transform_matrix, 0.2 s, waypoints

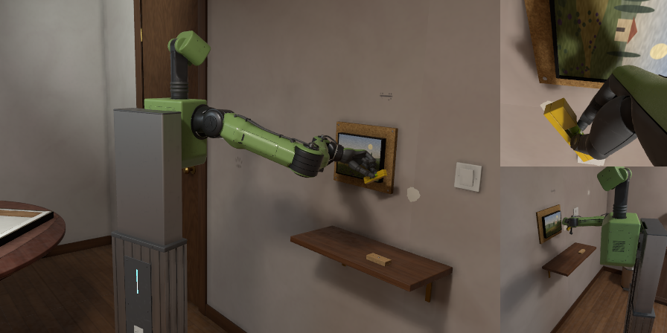R 439 -595 1172, -14 -86 -49, 95 -26 19, 1, tips 15 33 124, 16 55 126, 7 43 67, -10 41 59. Base. Camera -1212 -1177 1517, 81 56 -19, 57 -82 2
matrix: 0.287 0.948 -0.137 0.439 0.437 -0.257 -0.862 -0.595 -0.852 0.187 -0.488 1.172; gripper: 0.001; thumb: 0.015 0.033 0.124; index: 0.016 0.055 0.126; middle: 0.007 0.043 0.067; ring: -0.010 0.041 0.059
base: 0.000 0.000 0.000

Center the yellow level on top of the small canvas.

matrix: 0.398 0.912 -0.095 0.452 0.489 -0.299 -0.820 -0.559 -0.776 0.279 -0.565 1.220; gripper: 0.000; thumb: 0.016 0.040 0.122; index: 0.017 0.048 0.124; middle: 0.006 0.043 0.067
